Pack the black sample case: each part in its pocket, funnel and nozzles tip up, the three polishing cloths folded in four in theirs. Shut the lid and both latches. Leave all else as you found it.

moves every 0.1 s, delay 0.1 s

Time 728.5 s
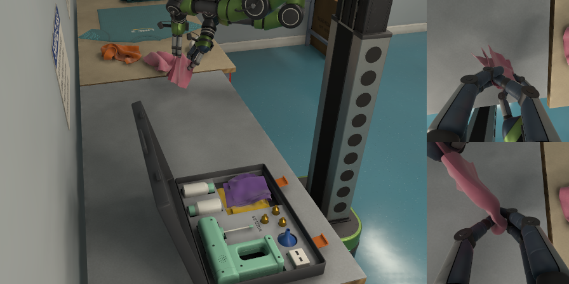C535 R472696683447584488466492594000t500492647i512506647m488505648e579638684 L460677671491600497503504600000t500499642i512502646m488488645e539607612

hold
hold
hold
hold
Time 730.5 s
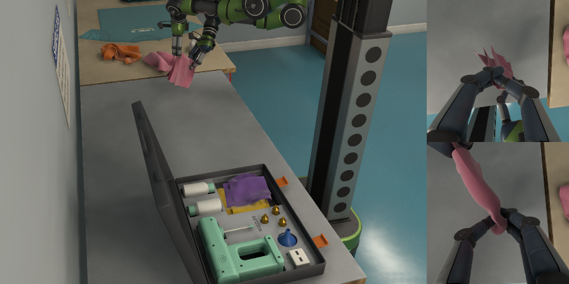C535 R474695682447584488466492594000t500492647i512506647m488505648e581638683 L460677671491600497503504600000t500499642i512502646m488488645e539607612

hold
hold
hold
hold
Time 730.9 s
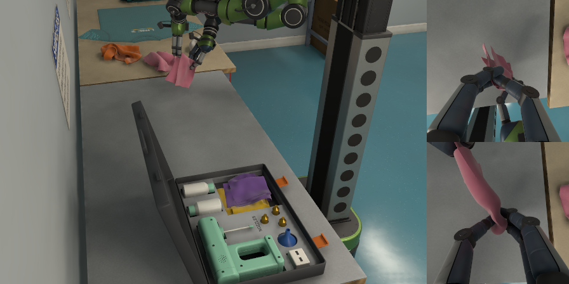C535 R474695682447584488466492594000t500492647i512506647m488505648e581638683 L460677671491600497503504600000t500499642i512502646m488488645e539607612

hold
hold
hold
hold
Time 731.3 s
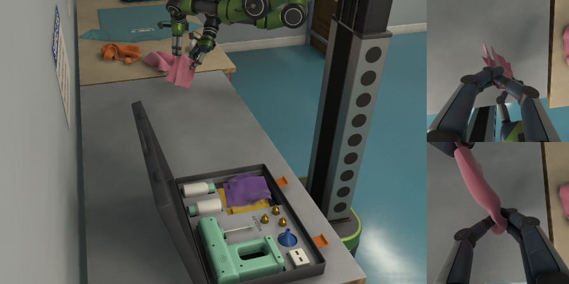C535 R474695682447584488466492594000t500492647i512506647m488505648e581638683 L460677671491600497503504600000t500499642i512502646m488488645e539607612

hold
hold
hold
hold
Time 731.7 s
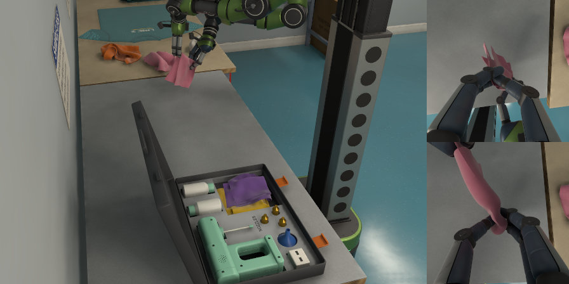C535 R474695682447584488466492594000t500492647i512506647m488505648e581638683 L460677671491600497503504600000t500499642i512502646m488488645e539607612

hold
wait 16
R502498499
R503497499500500499500
R505495499
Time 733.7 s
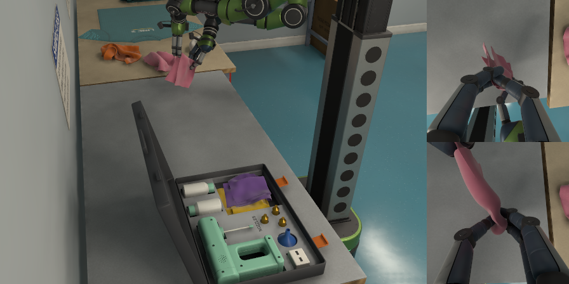C535 R474695682447584488466492594000t500492647i512506647m488505648e581638683 L460677671491600497503504600000t500499642i512502646m488488645e539607612

R507493499501500498500
R509492499501500497500
R510491498501500497500
R511490498501500497500
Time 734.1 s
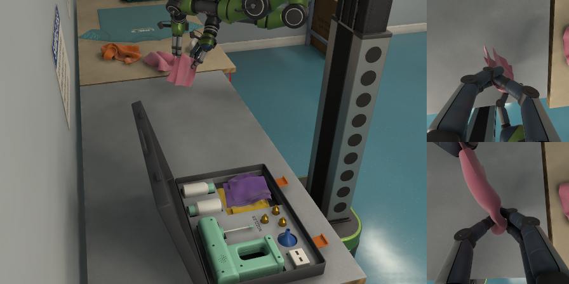C535 R476694682448585488466492594000t500492647i512506647m488505648e582638683 L460677671491600497503504600000t500499642i512502646m488488645e539607612

R511490498501500497500
R511489498501500496500
R510489497501500496500i500478488
R509488497
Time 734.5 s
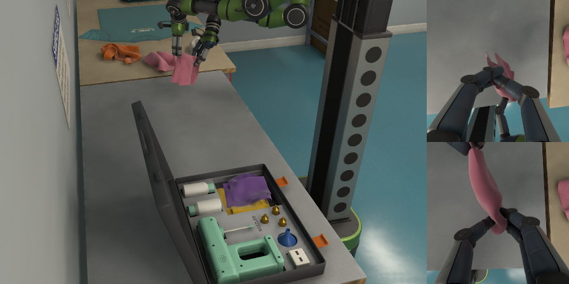C535 R479691682452587489466493594000t500493646i512506647m488505648e584638683 L460677671491600497503504600000t500499642i512502646m488488645e539607612

R509488497501500497500
R509488497501500497500
R508487496501499496500
R508487496
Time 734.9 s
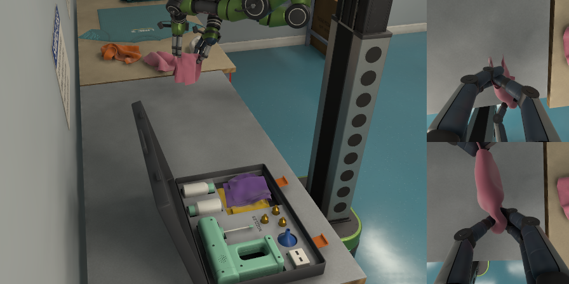C535 R482687681455589490466493594000t500493646i512506647m488505648e585638683 L460677671491600497503504600000t500499642i512502646m488488645e539607612

R507487496501499497500
R506487496501500497500
R506487495501500496500
R505486495501500496500
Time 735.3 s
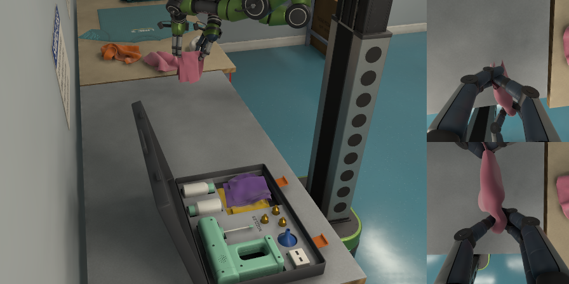C535 R484683680458590491465493593000t500493646i512506647m488505648e585638683 L460677671491600497503504600000t500499642i512502646m488488645e539607612

R505487495501500496500
R504487495
R504489495500500497500
R504491496500499498500
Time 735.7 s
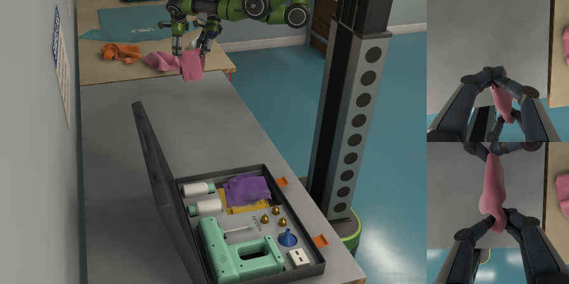C535 R485680679462592492465494593000t500493646i512506647m488505648e584638683 L460677671491600497503504600000t500499642i512502646m488488645e539607612

R503493497
hold
hold
hold
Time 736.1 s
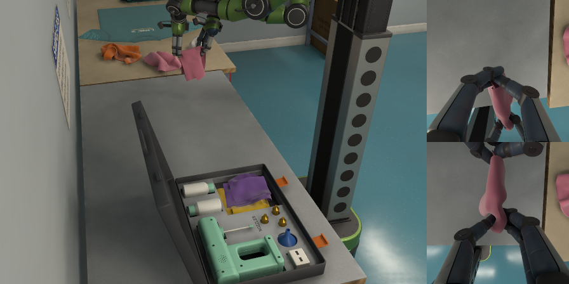C535 R485677678464593492464494593000t500493646i512506647m488505648e583638683 L460677671491600497503504600000t500499642i512502646m488488645e539607612

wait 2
R501500500
R501502500
R501504499500501500500
R501505499
R501507499
